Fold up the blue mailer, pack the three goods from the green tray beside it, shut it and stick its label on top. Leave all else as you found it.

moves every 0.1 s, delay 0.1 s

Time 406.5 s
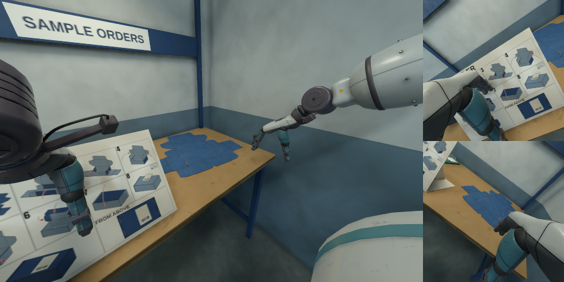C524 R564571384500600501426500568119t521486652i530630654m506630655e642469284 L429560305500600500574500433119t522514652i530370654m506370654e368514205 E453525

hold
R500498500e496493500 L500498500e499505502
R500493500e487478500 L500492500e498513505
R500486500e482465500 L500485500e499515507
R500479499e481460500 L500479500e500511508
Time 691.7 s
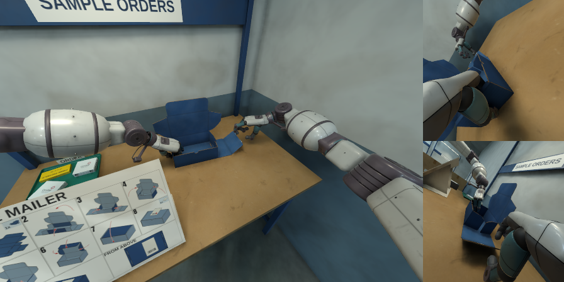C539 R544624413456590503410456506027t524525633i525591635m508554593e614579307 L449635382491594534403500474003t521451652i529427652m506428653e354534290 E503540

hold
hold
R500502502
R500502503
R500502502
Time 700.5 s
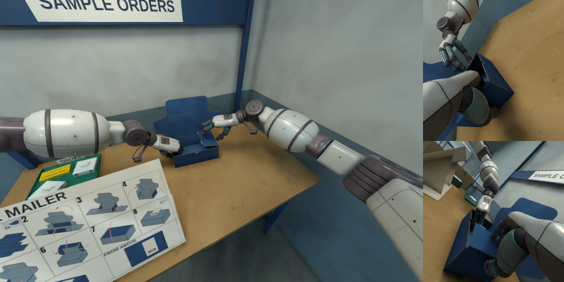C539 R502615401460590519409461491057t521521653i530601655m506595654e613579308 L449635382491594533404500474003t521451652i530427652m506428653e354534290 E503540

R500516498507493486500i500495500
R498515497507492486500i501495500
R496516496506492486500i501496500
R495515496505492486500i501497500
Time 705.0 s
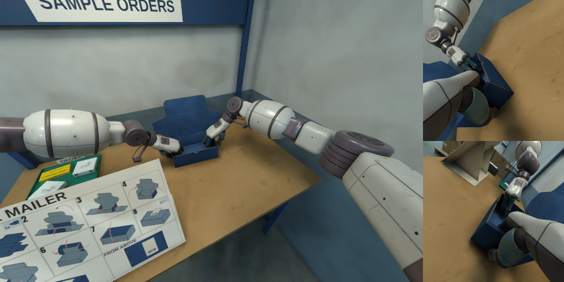C539 R506632400497599510405500469007t522549651i529576654m506577654e597568320 L449635382491594534403500474003t521451652i528427652m507428653e354534290 E503540

R498503500i500483494
R498505500
R498507500
R498507500
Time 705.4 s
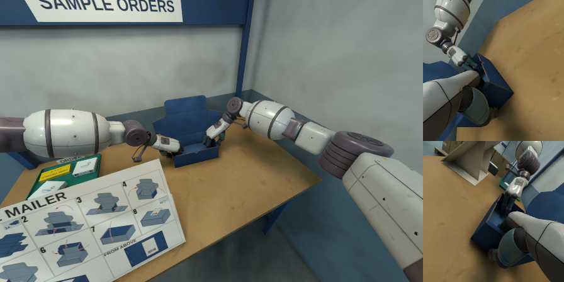C539 R506633400497599510405500469006t522549651i530575654m506576654e596569320 L449635382491594534403500474003t521451652i528427652m507428653e354534290 E503540

R498505500
hold
hold
R498502500t501511496i500492497m500496498
R498500500t500499500i500501500m500500501
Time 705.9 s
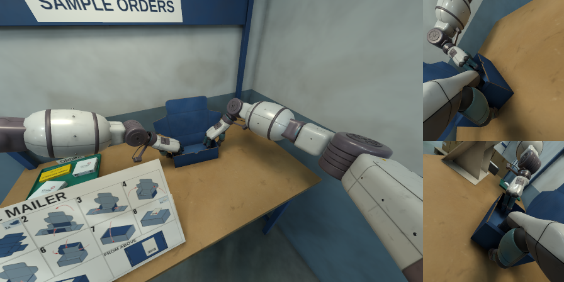C539 R506633400497599510405500469005t522549651i530575653m506575653e596569320 L449635382491594534403500474003t521451652i528427652m507428653e354534290 E503540

R498498500m500501500
R498496501
R499497501t500501499i500500499m500501499
hold
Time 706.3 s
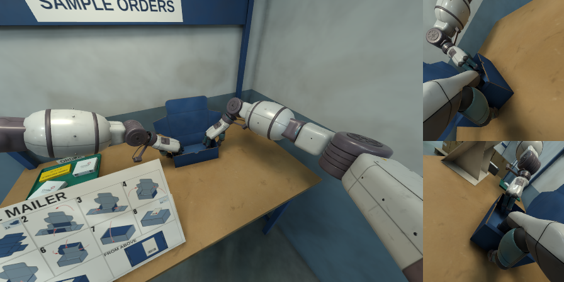C539 R505632400497599510405500469011t522546651i530577654m506577654e596569320 L449635382491594534403500474003t521451652i528427652m507428653e354534290 E503540

Rt500501499i500501499m500501499
Rt500502499
Ri500499500
Rt500495502i499504501m500502501
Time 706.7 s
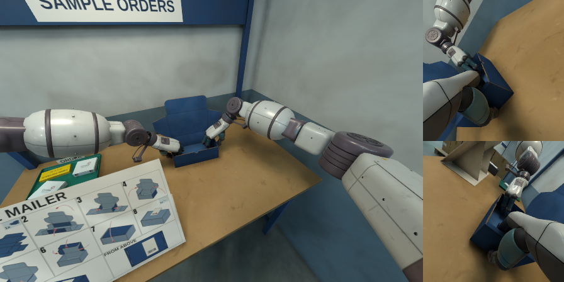C539 R505632400497599510405500469014t522545651i530579653m506579653e597569320 L449635382491594534403500474003t521451652i528427652m507428653e354534290 E503540

R500500501t500498502i499501501m500500501
Rt500502500i500498500m500498500
R500500501t500495501i500498501m499499500
Ri500498501m499499500
